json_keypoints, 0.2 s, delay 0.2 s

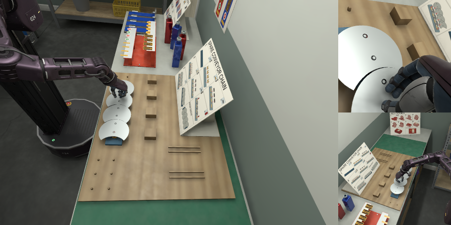R 508 -285 895, -20 -11 -97, 85 48 -23, 11, tips 13 28 105, 20 51 105, 5 51 105, -8 34 55, -18 33 50. Base. Camera 668 -872 1527, 11 61 -78, 99 -4 11
{"arm": {"points": [531.5, -271.9, 1011.8, 494.6, -292.5, 898.5, 520.6, -277.8, 891.5], "thumb": [13.0, 27.9, 104.6], "index": [19.8, 51.0, 105.1], "middle": [5.1, 51.2, 105.3], "ring": [-8.1, 34.2, 55.3], "little": [-17.7, 32.5, 50.4]}, "base": [0.0, 0.0, 0.000]}

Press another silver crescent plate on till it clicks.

{"arm": {"points": [531.0, -277.1, 997.6, 494.4, -298.0, 884.2, 520.2, -283.4, 877.3], "thumb": [13.2, 27.4, 104.7], "index": [20.2, 51.6, 105.7], "middle": [5.1, 51.5, 105.6], "ring": [-8.1, 33.8, 55.9], "little": [-17.5, 32.6, 50.5]}, "base": [0.0, -0.1, 0.000]}
